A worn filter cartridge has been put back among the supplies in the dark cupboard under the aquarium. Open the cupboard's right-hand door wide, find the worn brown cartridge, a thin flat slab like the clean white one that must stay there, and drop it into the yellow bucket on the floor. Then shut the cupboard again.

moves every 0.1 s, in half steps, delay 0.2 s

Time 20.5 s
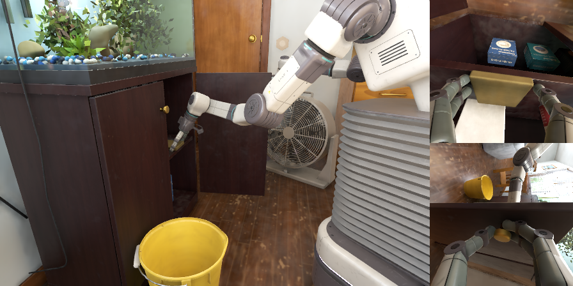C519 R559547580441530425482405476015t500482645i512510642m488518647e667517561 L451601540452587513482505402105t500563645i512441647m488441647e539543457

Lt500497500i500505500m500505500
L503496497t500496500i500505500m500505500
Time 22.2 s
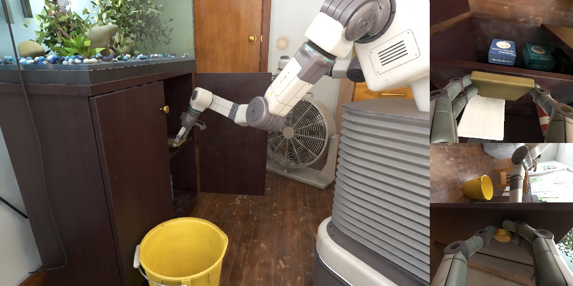C519 R559547580441530425482405476015t500482645i512510642m488518647e667517561 L454596539452587513482505402090t500556645i512446646m488451647e540545455

L511494493500502500500
L525494487500506500500
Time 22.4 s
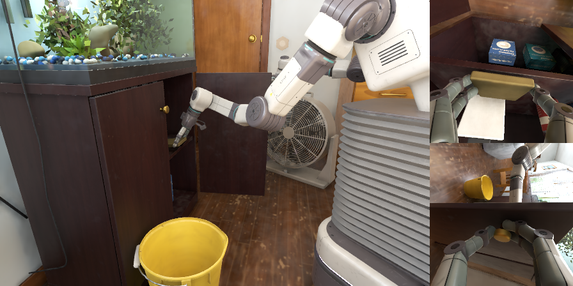C519 R559547580441530425482405476015t500482645i512510642m488518647e667517561 L454596539452587513482505402090t500556645i512446646m488451647e540545455

L544492478500512500500
L562490469500518500500
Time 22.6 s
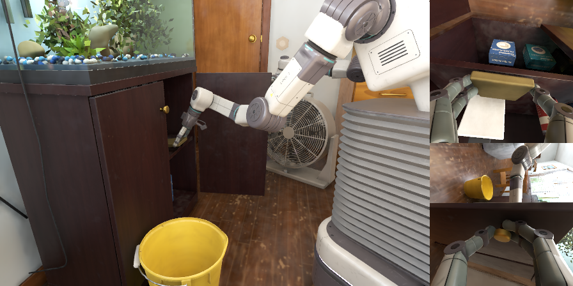C519 R559547580441530425482405476015t500482645i512510642m488518647e667517561 L456595539452587513481505402090t500556645i512446646m488451647e540545454

L578488460501522502500
L591488453498526501500e546536423
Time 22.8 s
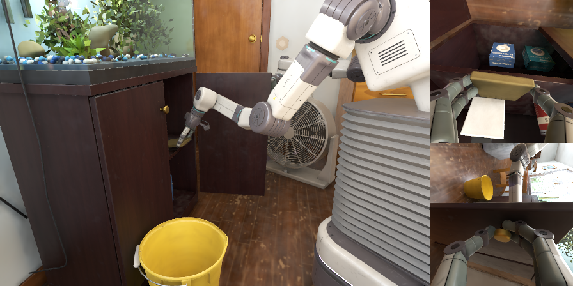C519 R559547580441530425482405476015t500482645i512510642m488518647e667517561 L461595536453587516476505403090t500556645i512446646m488451647e542548450

L592490448498526501500
Rt500522489 L587492445499526498500
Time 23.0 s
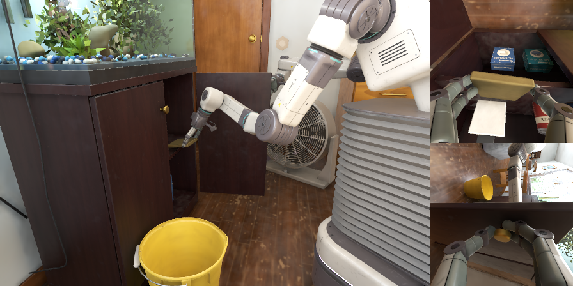C519 R559547580441530425482405476015t500482645i512510642m488518647e667517561 L469594532454586520468505405090t500556645i512446646m488451647e546552442

L567498434499522496500
L546502425497516495500
